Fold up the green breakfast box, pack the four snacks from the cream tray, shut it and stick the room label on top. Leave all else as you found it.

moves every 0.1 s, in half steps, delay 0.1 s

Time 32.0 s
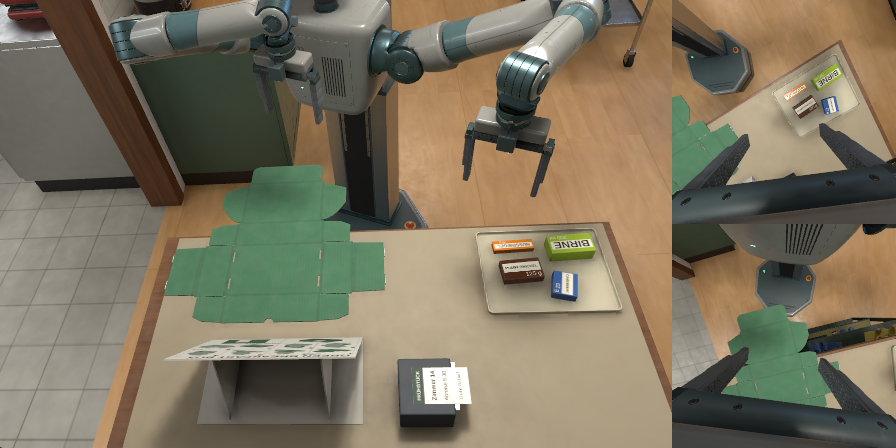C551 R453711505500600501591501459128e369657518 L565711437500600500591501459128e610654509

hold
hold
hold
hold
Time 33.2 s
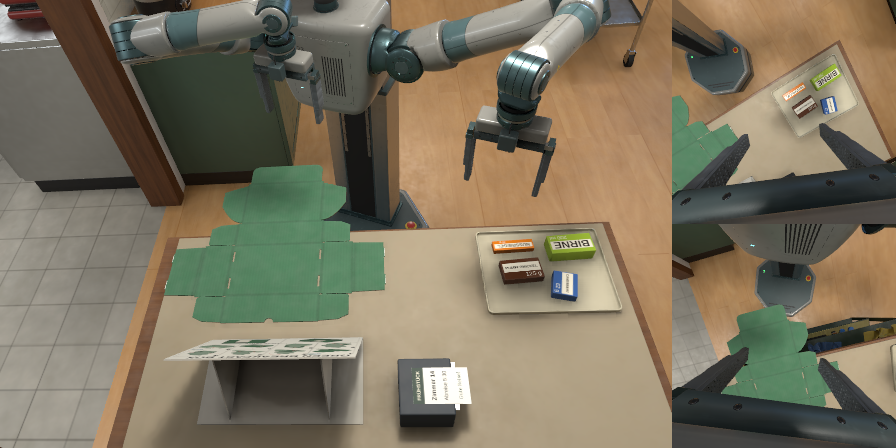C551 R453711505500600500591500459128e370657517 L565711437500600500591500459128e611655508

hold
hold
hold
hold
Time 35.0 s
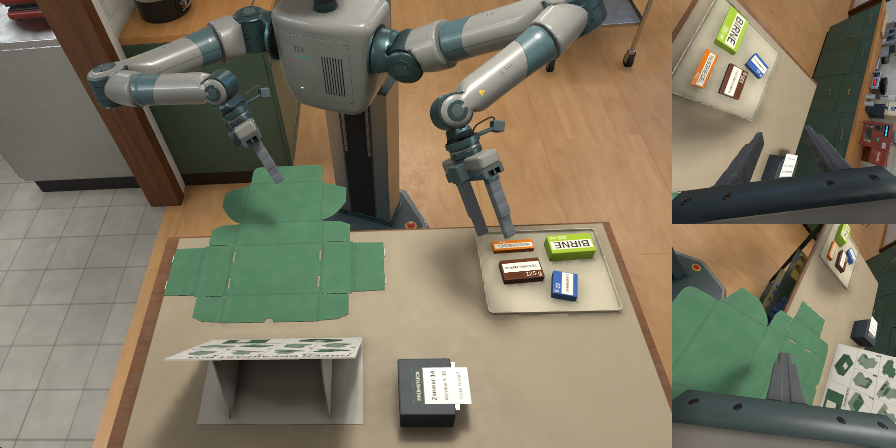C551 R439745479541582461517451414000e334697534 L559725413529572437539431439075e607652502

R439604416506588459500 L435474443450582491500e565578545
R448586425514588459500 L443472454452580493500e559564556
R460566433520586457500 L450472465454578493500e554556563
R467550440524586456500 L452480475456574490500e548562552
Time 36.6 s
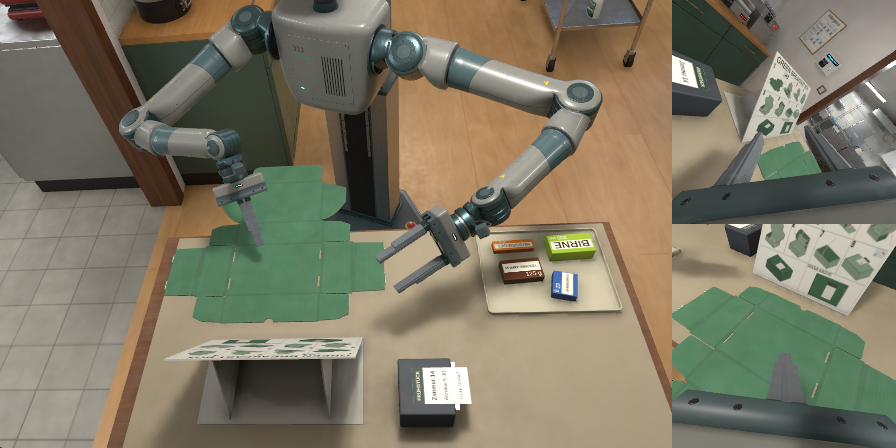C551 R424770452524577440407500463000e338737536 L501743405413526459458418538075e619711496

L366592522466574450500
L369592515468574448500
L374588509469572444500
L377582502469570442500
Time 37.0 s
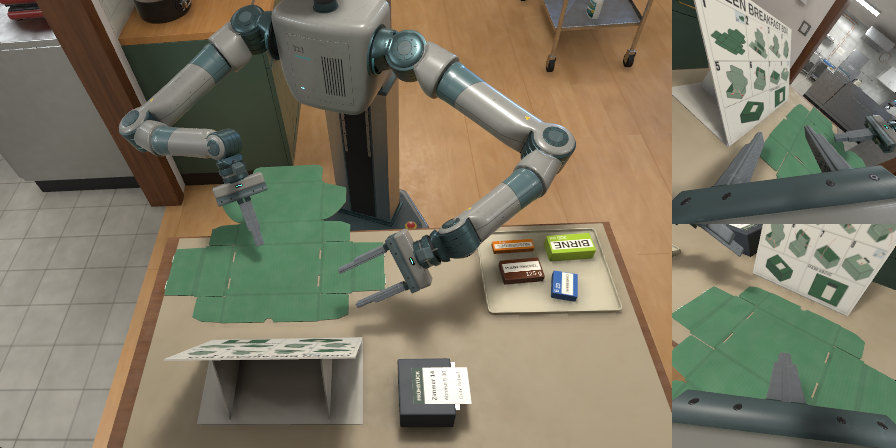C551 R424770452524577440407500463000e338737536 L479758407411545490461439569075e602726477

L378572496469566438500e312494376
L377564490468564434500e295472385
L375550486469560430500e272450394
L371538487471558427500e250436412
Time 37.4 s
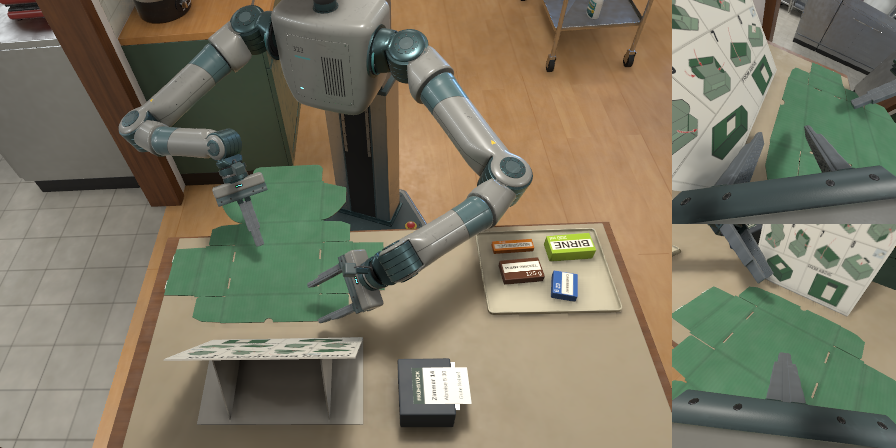C551 R424770452524577440407500463000e338736536 L459771406432572510475464590075e574728457

L366522494473552427500
L365508504473546427500
L368490522475538429500e228406490
L372476539478532431500
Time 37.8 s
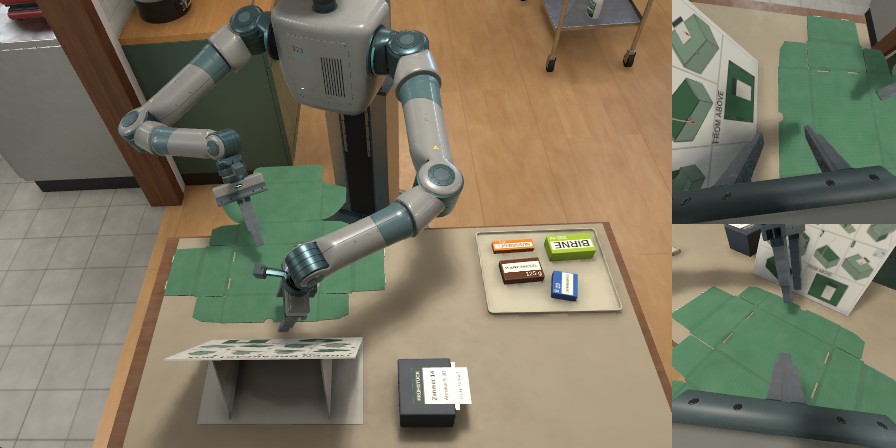C551 R424770452524577440407500463000e338736536 L440775404464592515491481598075e534718445

L397472542481524442500
L436478532
hold
hold
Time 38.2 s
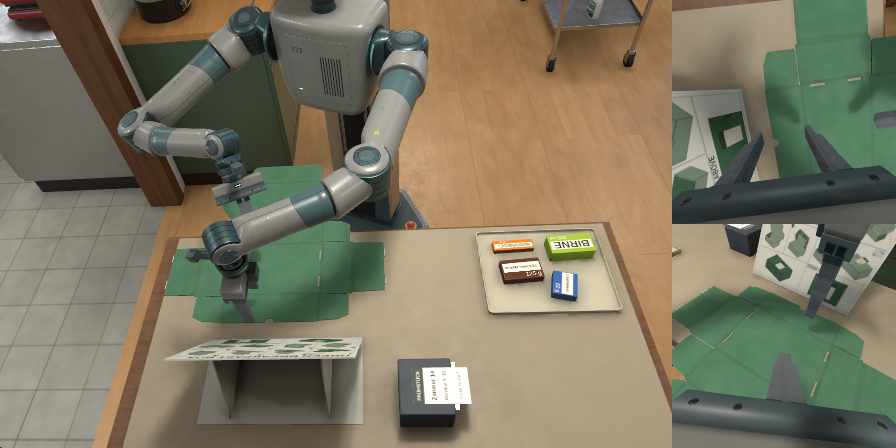C551 R423770452524576440407500463000e338737536 L422772410499600507503493600075e498705448

hold
L500500502500500500500
hold
hold
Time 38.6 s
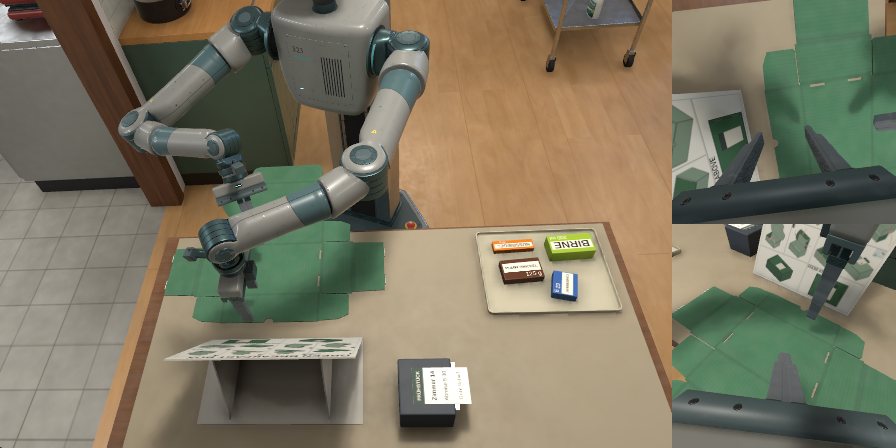C551 R424770452524577440407500463000e338737536 L422772410500600507503493600075e495705449

hold
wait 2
R502498502 L505496503
R505496503 L505496505
hold
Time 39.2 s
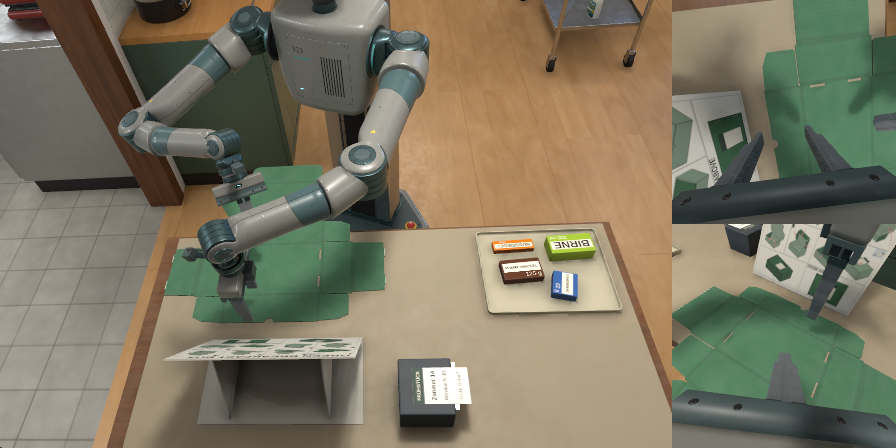C551 R424770452524577440407500463000e338737536 L421772410500600507503493600075e495705449

hold
hold
hold
R500536500 L502520502
R502568500 L503542504
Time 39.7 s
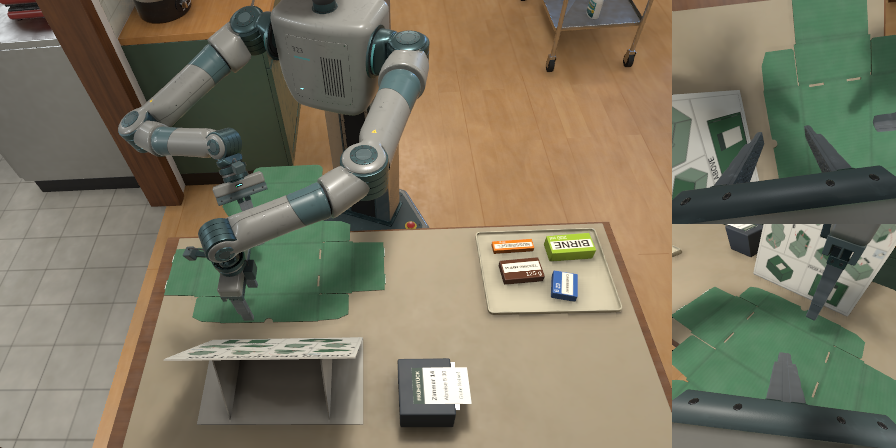C551 R424770452524577440407500463000e338737536 L422772410500600507503493600075e496704449

R502582500 L505560505
R500566500e505538518 L505562505
R500546502e504524512 L505544503
R501530504
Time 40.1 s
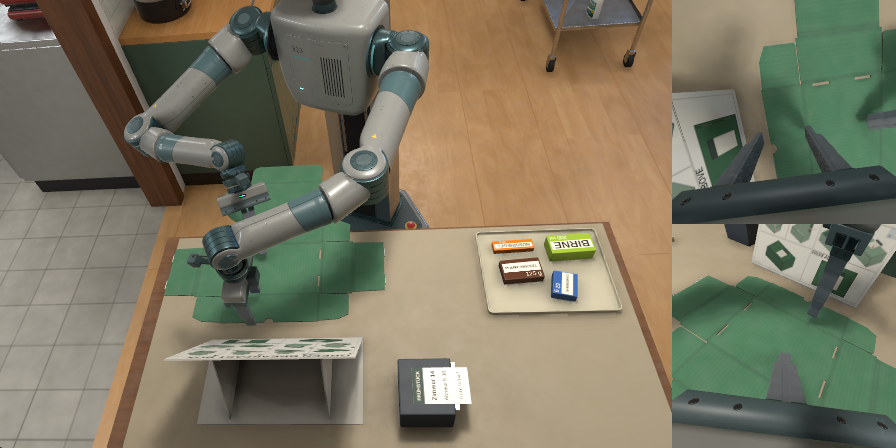C551 R424781452524577440407500463000e339743538 L422780411500600507503493600075e496709449

R503520504
hold
L500502500
hold
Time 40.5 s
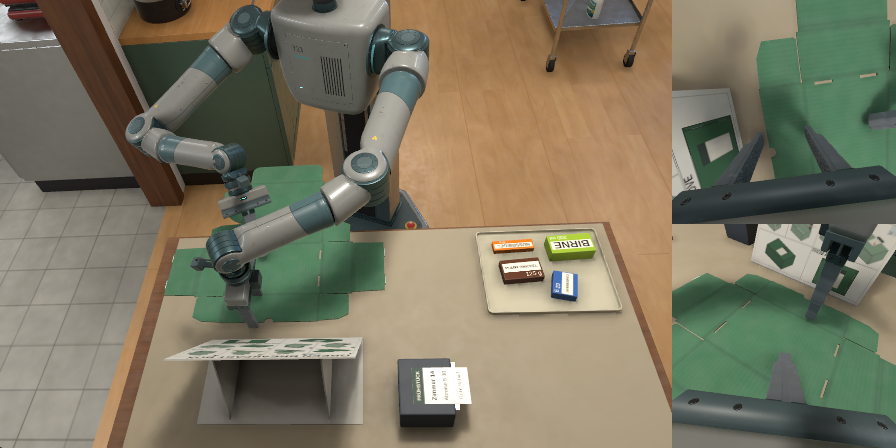C551 R424782452524575439407500463000e339745540 L422782411500600507503493600075e496711449

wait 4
L500498500
hold
hold
hold
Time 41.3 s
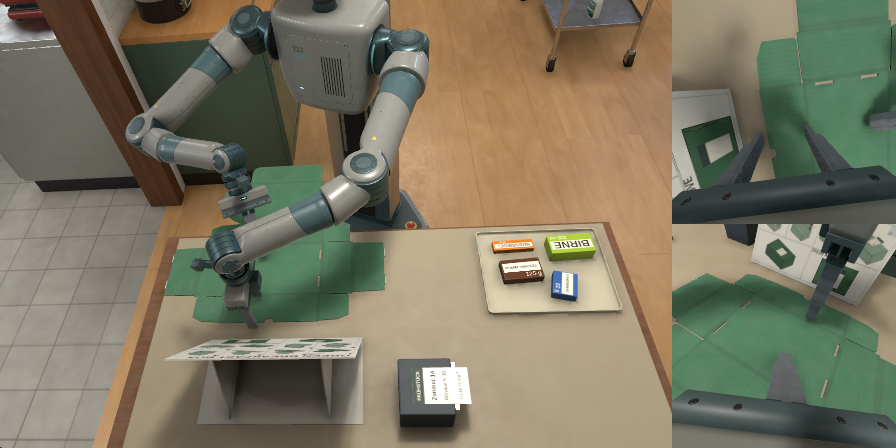C551 R424782452524575439407500463000e339745540 L422783411500600507503493600075e496711449

L502506500
L502510502
L503512508
L502506516
L503504522
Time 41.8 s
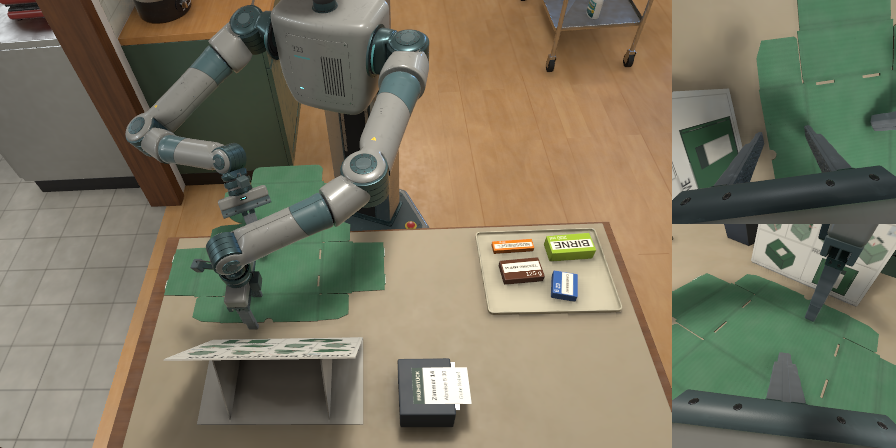C551 R424782452524575439407500463000e339745540 L422784411500600507503493600075e496711449

L502504526
L503504522
L502502516
L502496514
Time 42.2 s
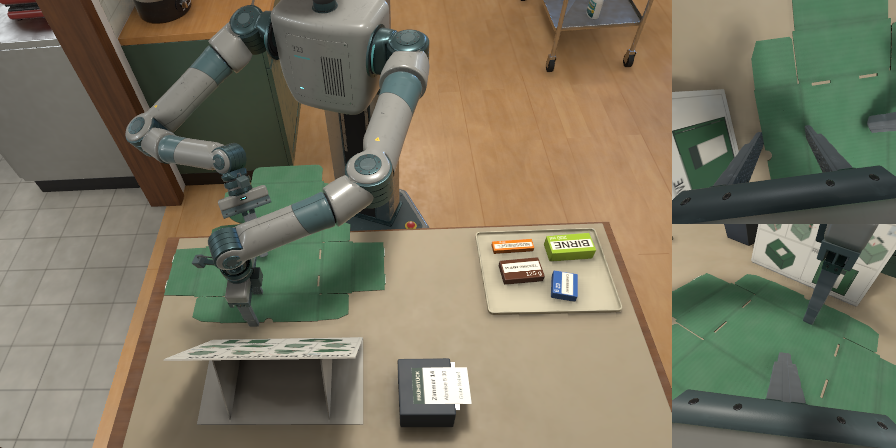C551 R424782452524575439407500463000e339745540 L422784413500600505503495600077e498711448

L502486516
L501474518
L501464522
L502458526
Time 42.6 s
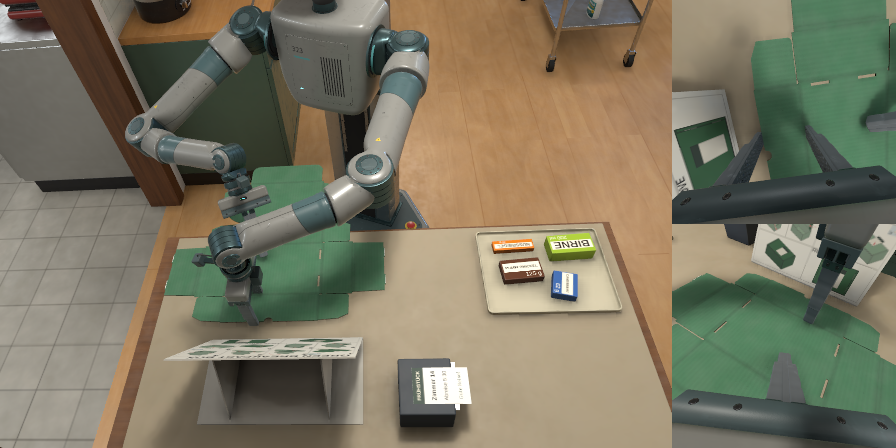C551 R424782452524575439407500463000e339745540 L422782413500600505503495600077e499710448

L503454532
L502452538
L502452540
L501460518508500499500
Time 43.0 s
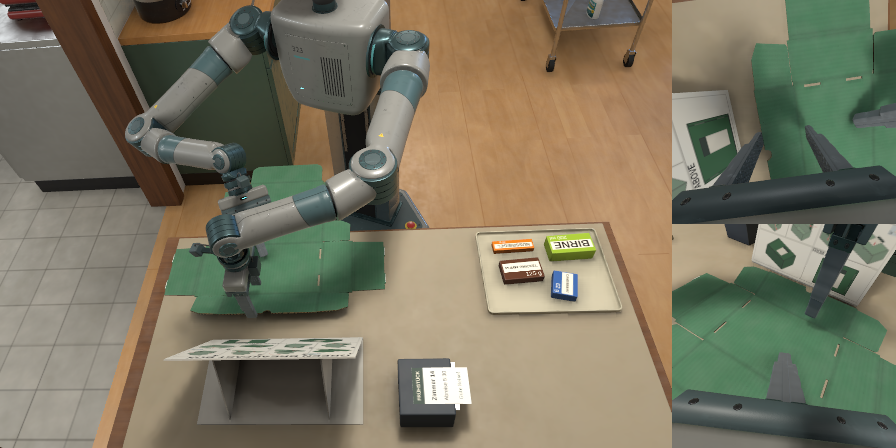C551 R424782452524575439407500463000e338745540 L422775415500600504503496600077e501706447

L501474490512500498500
L499506466514500500500
L499534456514500500500
L500558470512500500500
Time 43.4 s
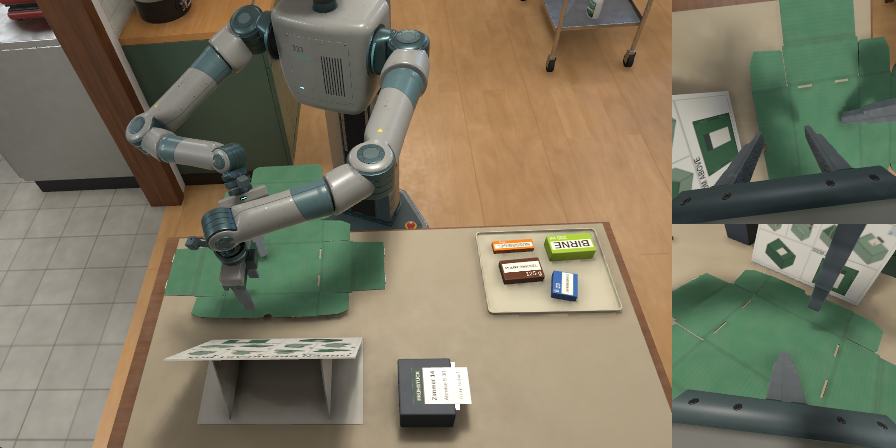C551 R424782452524575439407500463000e339745540 L422771416500600508503492600075e498704448

L502564486510500501500
L501548496
hold
L502508500500500500500
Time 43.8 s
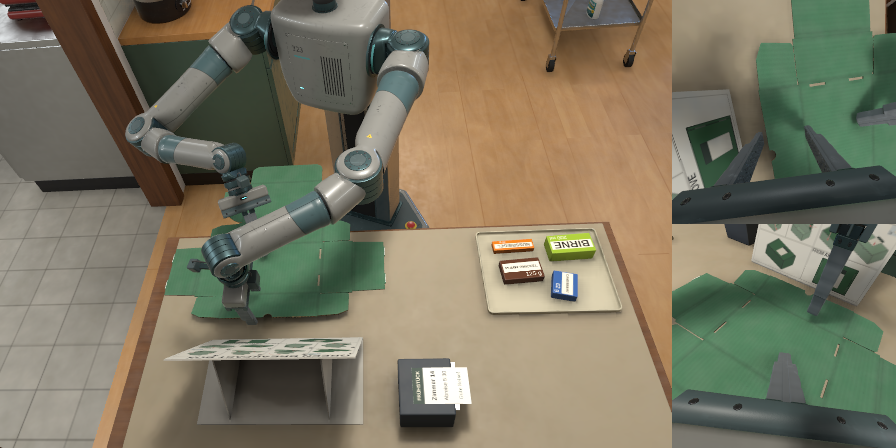C551 R424782452524575439407500463000e339745540 L422780412500599515503485599075e492710450

hold
hold
hold
L501478518504500501500
L501456536510500502500
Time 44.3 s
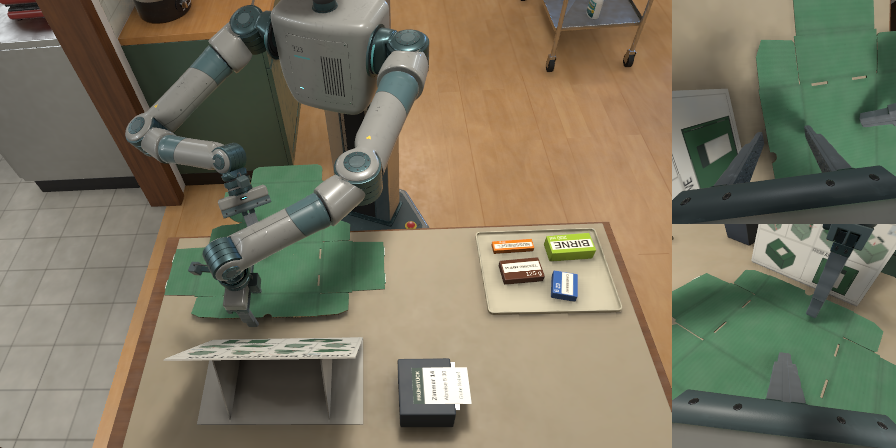C551 R424782452524575439407500463000e339745540 L422781412500599515503485599075e492711450

L504434554517498508500
L506428566524498513500
L507432586535496517500
L507446602541494520500
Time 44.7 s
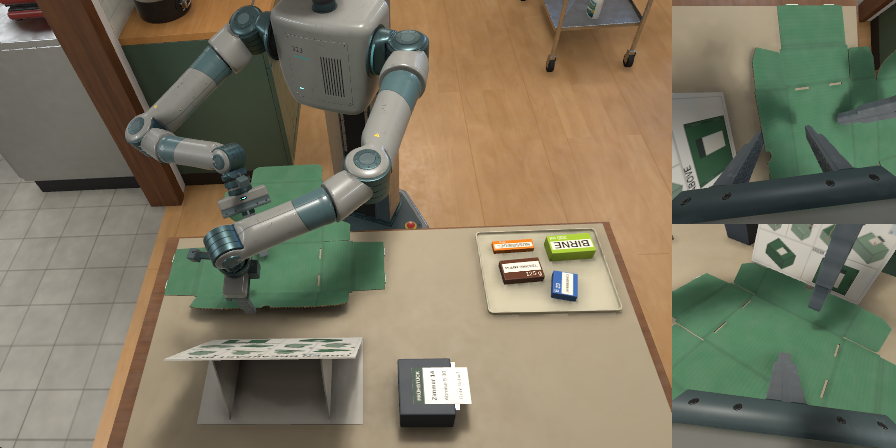C551 R424782452524575439407500463000e338744540 L422771418495597522503478598077e497707448

L506472606535494519500
L505496602522494515500
L504522594509496509500
L505540586
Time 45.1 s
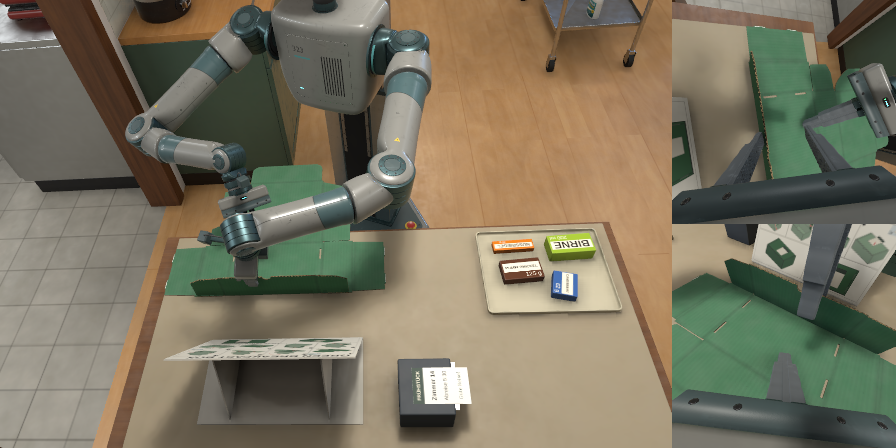C551 R424782452524575439407500463000e339745540 L423766434485592536503464593075e508710446

L503538560
L503524532
L501494494
L499474468502500500500
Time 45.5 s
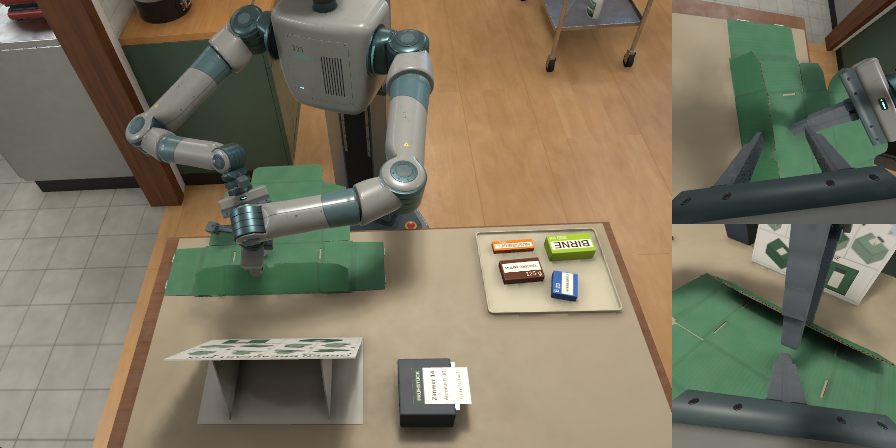C551 R424782452524575439407500463000e339745540 L423770442483592536502464593076e514715445

L499468441498500500500
L499476427490500501500
L499502423484500500500
L499528425480500501500
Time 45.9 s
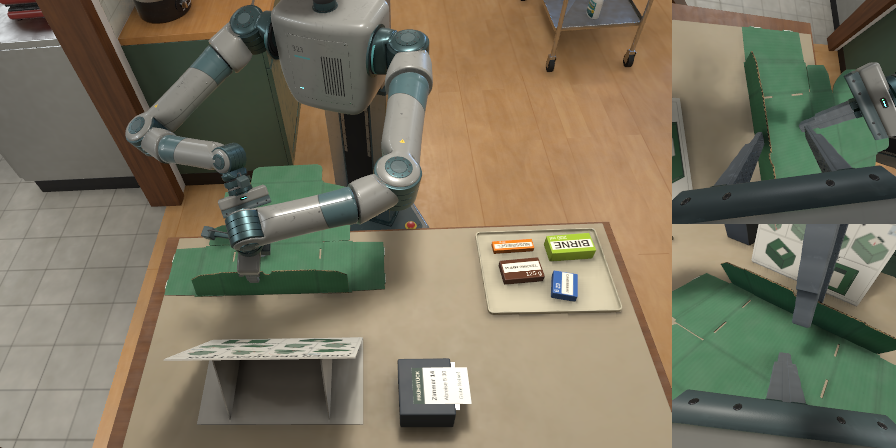C551 R424782452524575439407500463000e339745540 L423766433483593534503466594075e512712445

L498550432482500501500
L499558439486500500500
L500546458
hold
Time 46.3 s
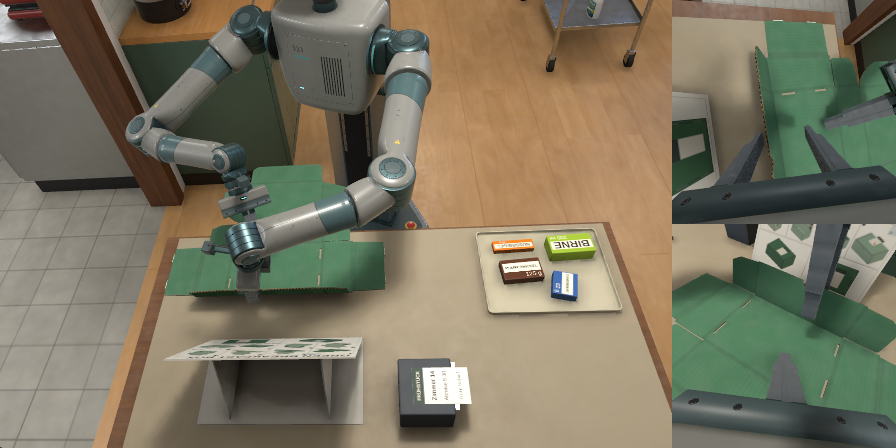C551 R424782452524575439407500463000e339745540 L422772424483595526503474596075e509712446

hold
hold
hold
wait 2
R501476504504502501540 L500500500500500500460
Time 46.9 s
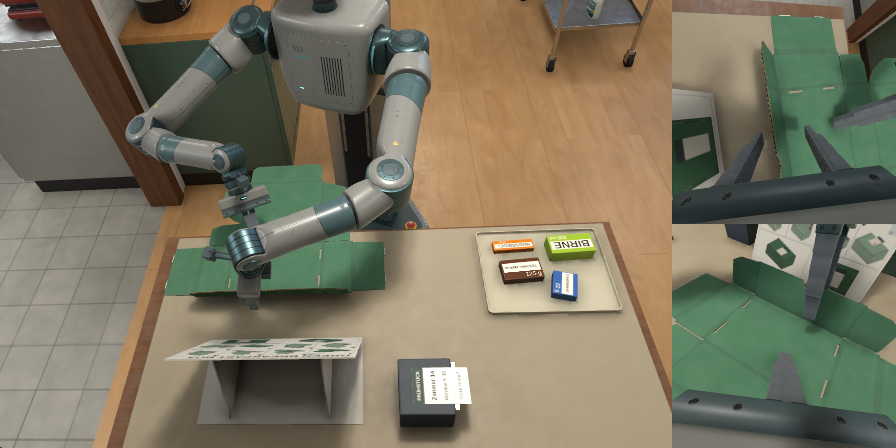C551 R424782452524575439407500463000e339745540 L422776421483596524503476597075e508714446

R499432510504502501540 L500500500500500500460
R492394527502500500540e484430486 L502498502500500500460
R485372549500500500526
R476376570
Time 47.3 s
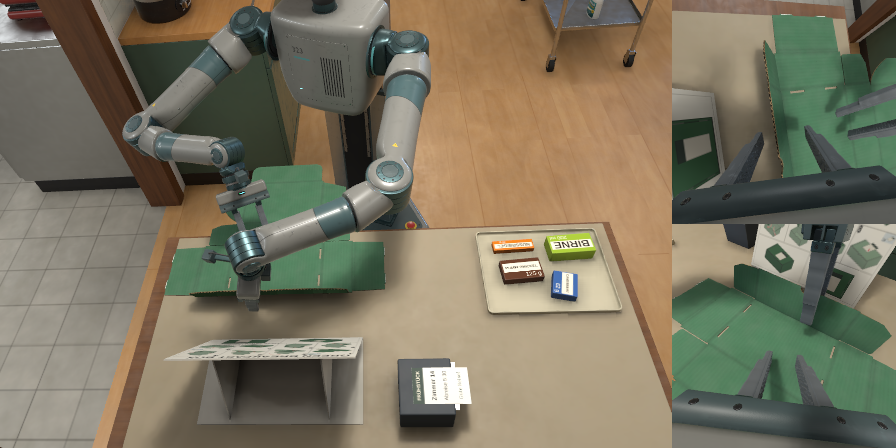C551 R424775453524576440407500464043e338740538 L422776420483595525503476597075e508714446

R475386575 L501498504500500500460
R480420558 L500500502500500500465
hold
hold
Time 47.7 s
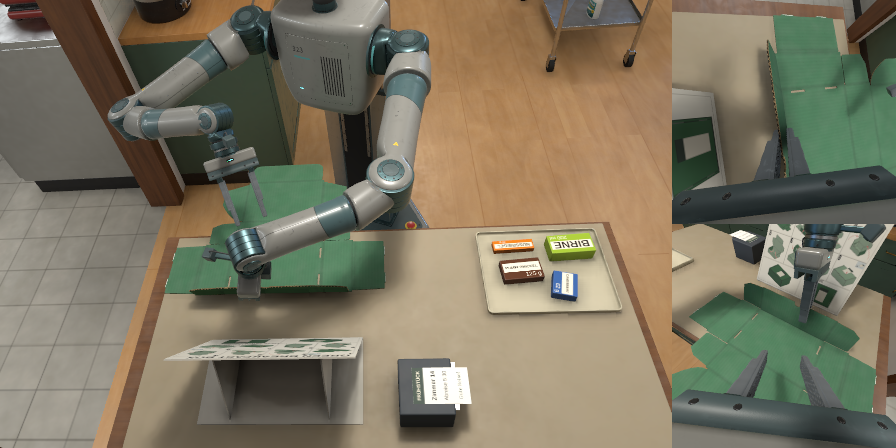C551 R420758462523576439407500464060e332728541 L422776420483596524503476597011e508713446

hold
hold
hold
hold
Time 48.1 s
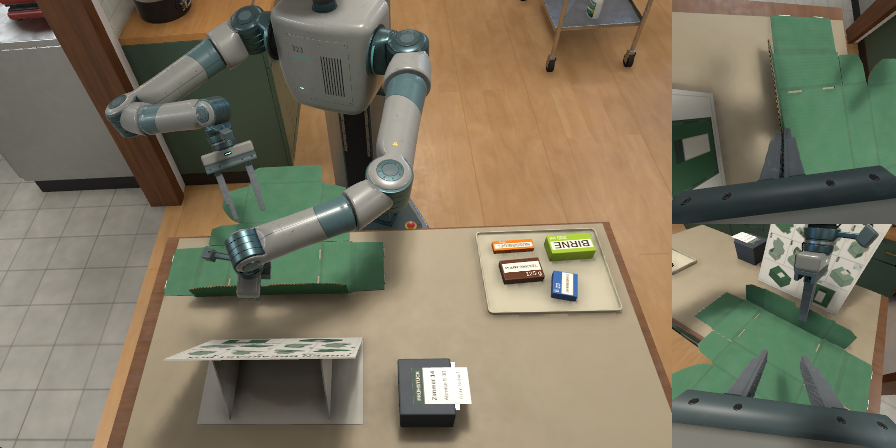C551 R419754465524576440407500464060e331727541 L422775421483595525503475597002e508713446

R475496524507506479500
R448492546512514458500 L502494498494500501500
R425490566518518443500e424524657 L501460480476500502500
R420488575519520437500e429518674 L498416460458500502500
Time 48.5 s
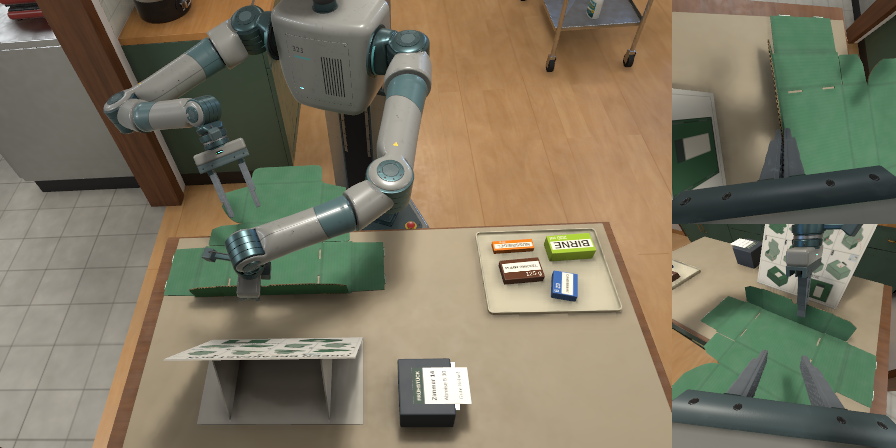C551 R416754467528576442406509467060e327728548 L422775421483595525503475597002e508713446

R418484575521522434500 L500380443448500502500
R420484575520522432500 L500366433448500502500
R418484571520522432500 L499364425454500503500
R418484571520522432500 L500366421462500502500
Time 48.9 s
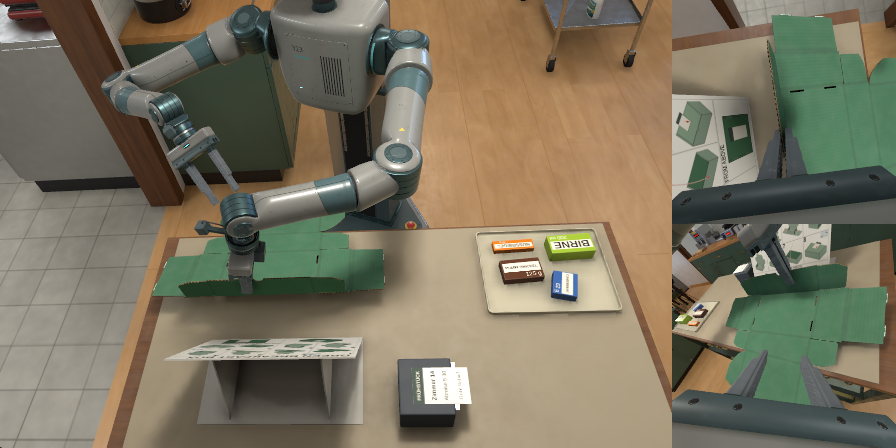C551 R403752479548569445413545481060e316731576 L422760413483598501503500600006e512702445

R415482569520522432500 L500368417466500501500
R415482569520522432500 L500372415470500500500
R415480569520522432500 L499374413472500502500
R413480568520522432500 L501376409476500502500
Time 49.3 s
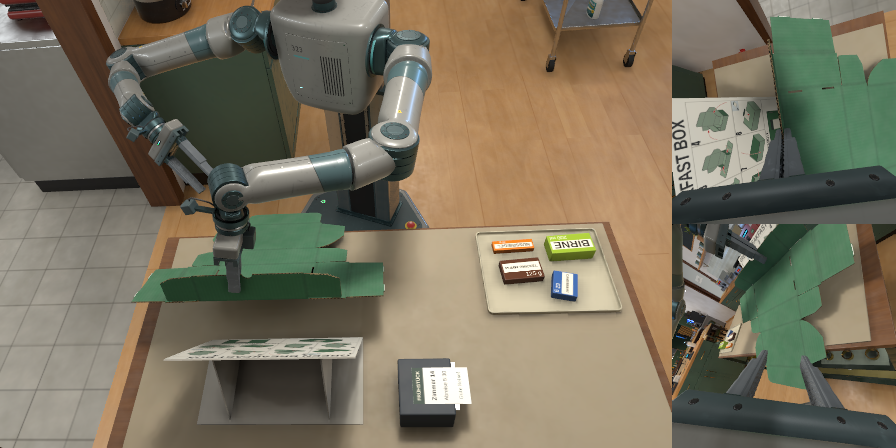C551 R389750490565553446435576497060e313729604 L421739399482597481503520598002e510689447

R413480568520522432500 L502380405478500501500
R411478566520522432500 L506382406478498501500
R411478566520522432500 L526384413478488501500
R414478563521520436500 L544390427476476502500
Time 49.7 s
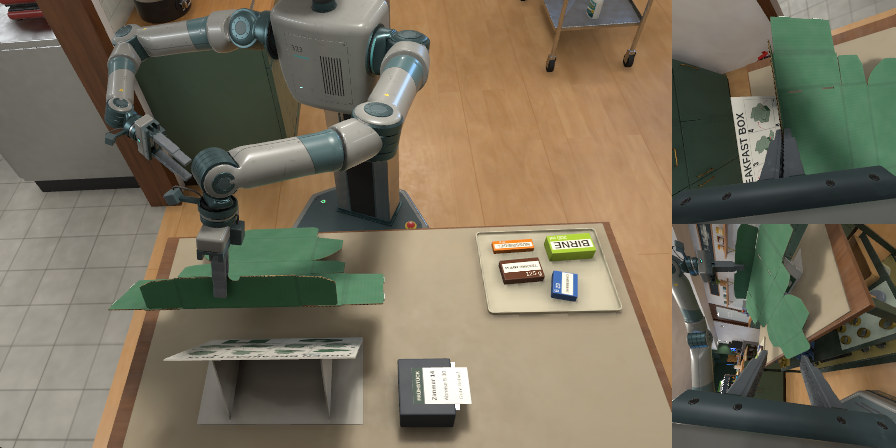C551 R372747503575531441473595516060e315722625 L421718383482593469503532595002e503679450

R438482546513514454500 L545418451482478503500
hold
hold
L506496497498498500500
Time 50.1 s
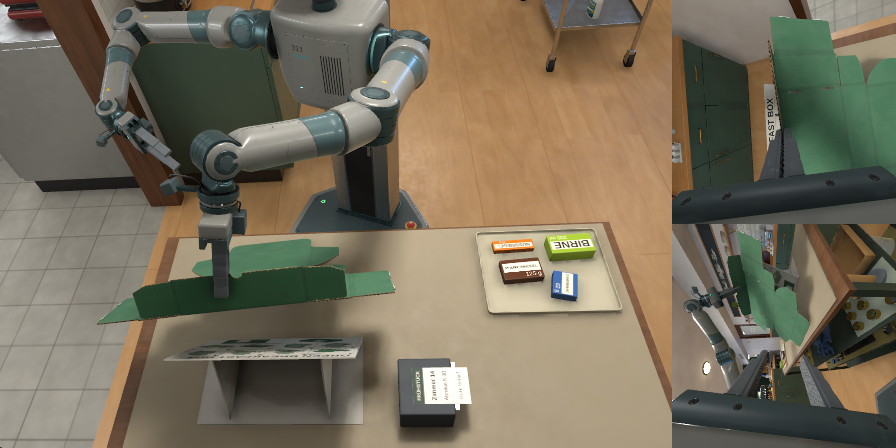C551 R363745509576517437498597524060e316714635 L427706375485590459493540591002e501672453

hold
hold
hold
hold
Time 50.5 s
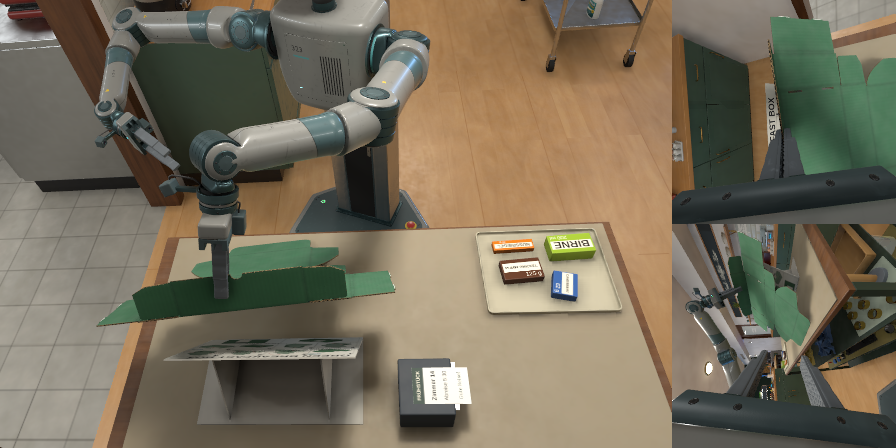C551 R362745509576516437499597524060e316713635 L427705374485590458492541591002e501671453

hold
R504496501 L505500503
hold
hold
hold
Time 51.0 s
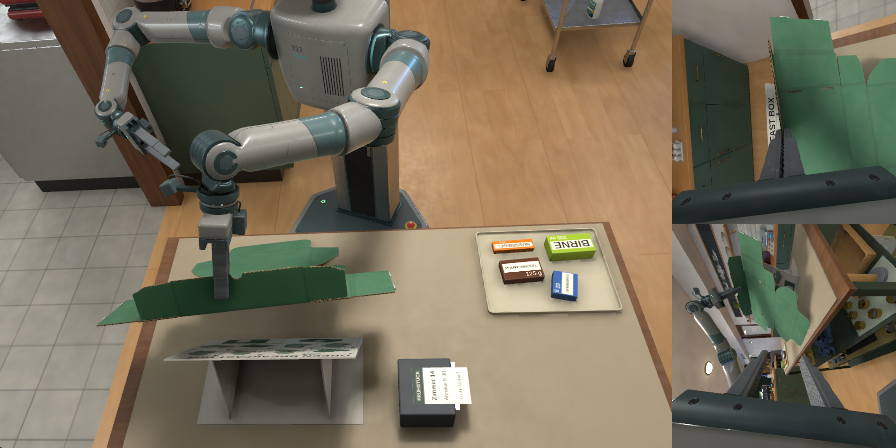C551 R362745509576516437499597524060e316713635 L427706374485590458492541591002e502672453

hold
hold
R473494522507506479500 L545474505492478501500
R449488540513512462500 L585450512486454502500
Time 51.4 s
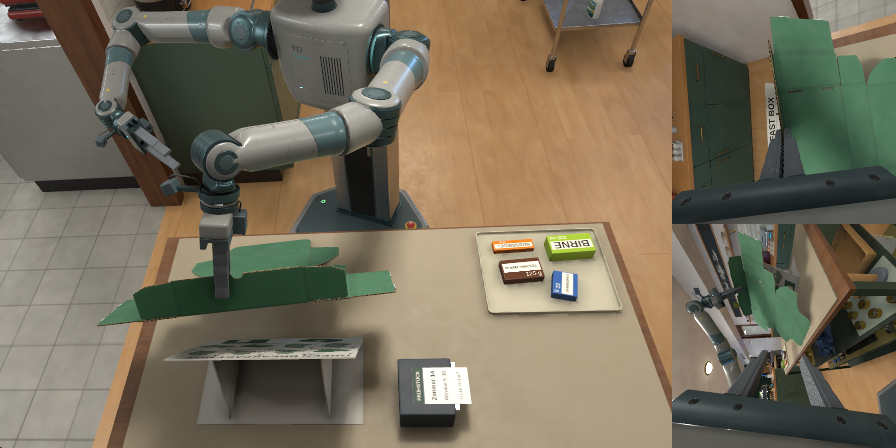C551 R362745510576516437499597524060e316713635 L427706375485590458492541591002e502672453

R447488540513514462500 L613430528478436503500
L617428551478428501500
L605436577480426499500
L589446598484424498500e528440524
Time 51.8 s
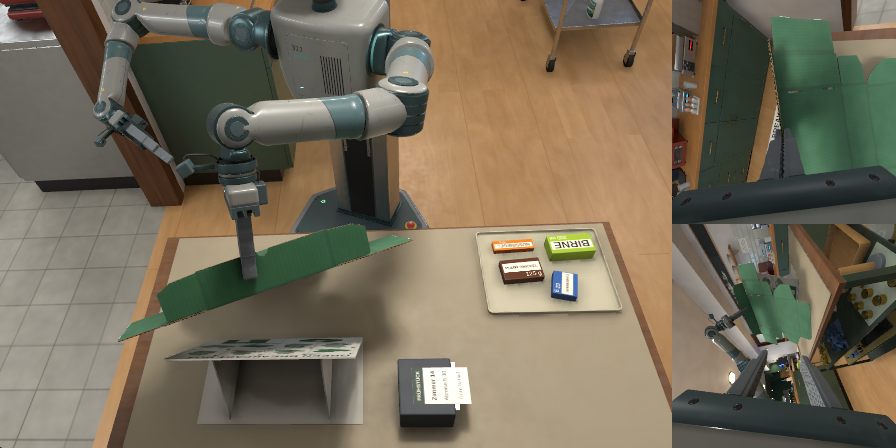C551 R356743515574507433517594529060e317707638 L442697378498585447466549580002e515666452

L576458618486424498500e509422535
L566468634490422498500e493404552
L559484641496422499500e481400560
L554502644502420502500e473404563
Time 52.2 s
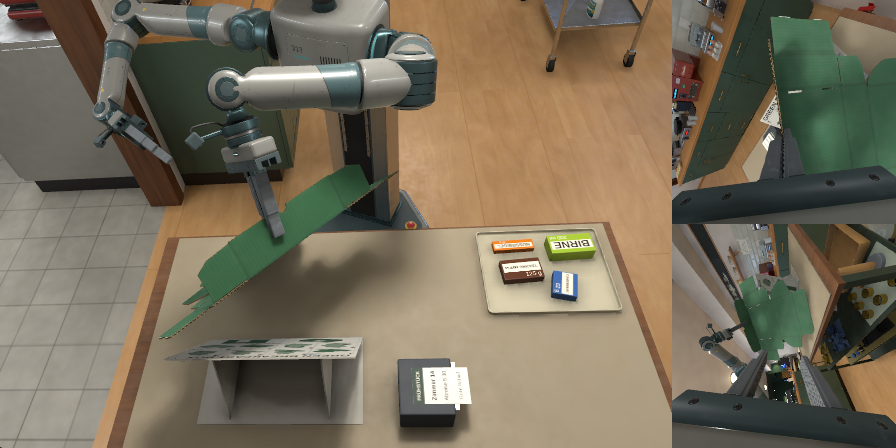C551 R355744515574506433519594529060e317707638 L454690395521580443438556555002e520655457

L549524640507422507500e475416560
L543542637510422513500e482426557
L538564634513424520500e496448541
L532580631516426524500e513474518
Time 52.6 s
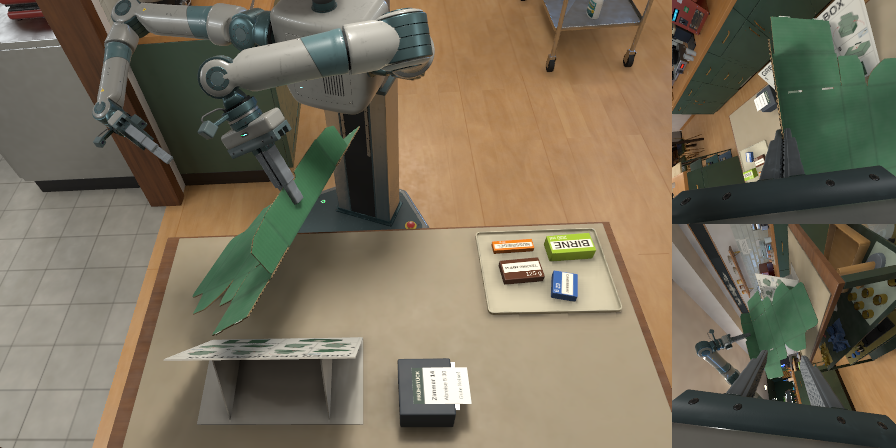C551 R355743515574506433519594529060e317707638 L461693417540581458419553525002e517640467

L523592628516430528500e528498498
L513598626517432532500e536512487
L498598626517438532500
R508502497 L484598624515442534500
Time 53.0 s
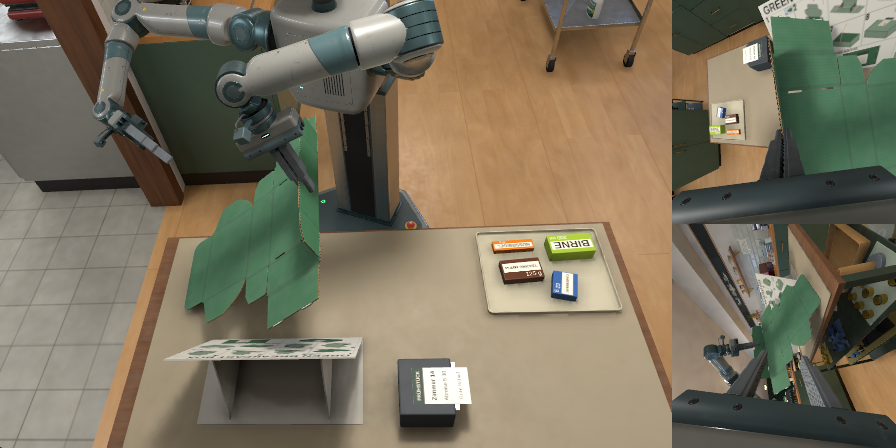C551 R355743515574506433519594529060e317707638 L465708440538591483408537490002e522637469

R533518475 L472596623513448534500e535534475
R561536448 L466594622512450537500
R586552427e494612446 L462592623512452537500
R591552420 L462588615511454535500
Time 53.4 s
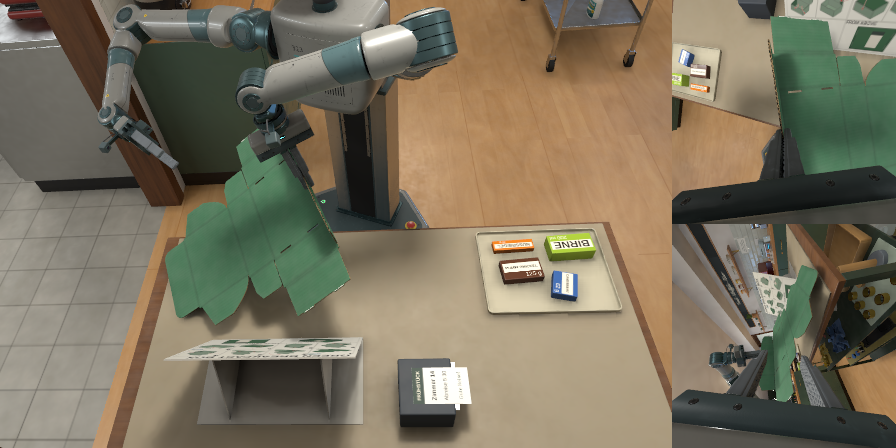C551 R360747510574506433519594530060e317713636 L461724459523597497409520464002e528640466

R570538441 L472562585510466525500
R540520468 L485534551
hold
hold
